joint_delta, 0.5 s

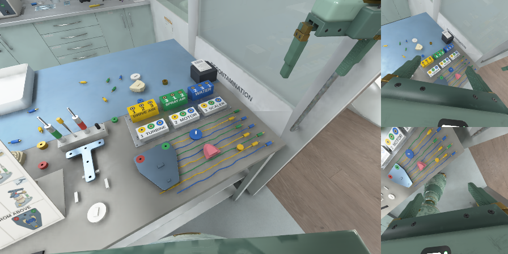R joints 133 56 -108 110 158 -121 94, 387 -280 405, 0 0 -100, 0 -100 0, 110. L joints 121 52 -73 120 119 -97 79, 437 151 549, 69 -32 -65, -42 -91 1, 110. Torso joints 461. Base. Head -4 51. Camera 108 -9 592, 62 -4 -78, -6 -100 0

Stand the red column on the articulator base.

R502496500502501501504500 L499506502502502501497500 B520458498
